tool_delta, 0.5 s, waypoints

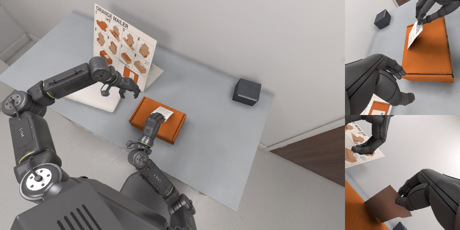R -49 697 286, 43 55 72, 8 -82 57, 0, tips 12 35 104, 17 45 105, 3 43 105, -10 40 101, -23 41 92. L -186 694 385, -16 98 -8, -96 -17 -21, 40, tips 12 -13 104, 17 -65 105, 4 -65 105, -11 -66 102, -23 -68 92. Base. Camera 851, 2 92 39, 100 -2 0

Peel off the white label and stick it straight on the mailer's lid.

R508451507512502499500t499511496i500493497m501496498l500500500 L555376526500500500501t500500500i500499501m500500500r500500500l500500500 B500500500
